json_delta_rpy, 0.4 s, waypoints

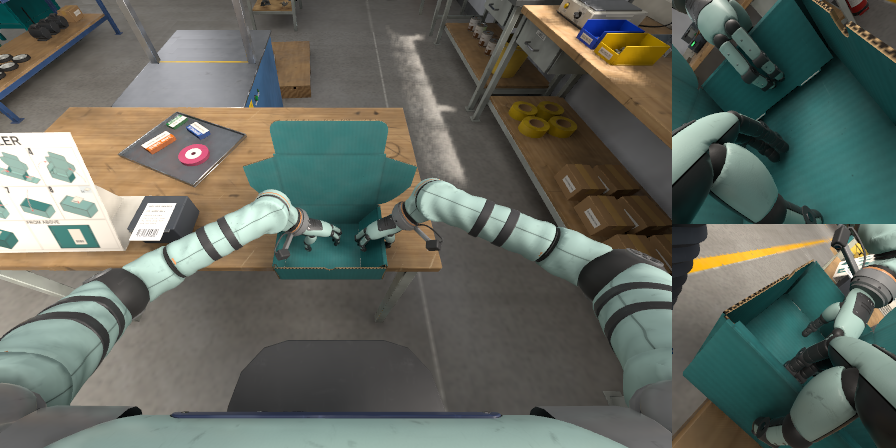R 406 -98 842, 0 0 -100, 0 100 0, 37, tips 13 17 104, 18 65 105, 4 67 105. L 426 36 814, 0 0 -100, -29 96 -1, 59, tips 12 -4 104, 17 -76 105, 3 -75 105. Base. Head 0 52. Camera 107 -1 1403, 55 0 -84, 0 -100 0

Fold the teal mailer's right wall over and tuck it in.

{"right": {"position": {"x": -0.2, "y": -2.9, "z": -6.9}, "rotation": {"roll": 0.3, "pitch": 0.0, "yaw": -0.5}, "grip": 0.16, "thumb": {"thumb_x": 0.4, "thumb_y": 15.7, "thumb_z": -3.6}, "index": {"index_x": 0.0, "index_y": -11.5, "index_z": -2.0}, "middle": {"middle_x": 0.0, "middle_y": -6.3, "middle_z": -1.0}}, "left": {"position": {"x": -1.5, "y": 1.4, "z": -6.5}, "rotation": {"roll": -0.2, "pitch": 0.3, "yaw": -0.9}, "grip": 0.75, "thumb": {"thumb_x": 1.0, "thumb_y": 0.3, "thumb_z": 0.2}, "index": {"index_x": 0.1, "index_y": 0.5, "index_z": 0.0}, "middle": {"middle_x": 0.6, "middle_y": -0.7, "middle_z": 0.8}}, "base": {"forward": 0.0, "left": -0.4, "turn_left": 0.0}, "head": {"pan": -0.2, "tilt": -0.2}}
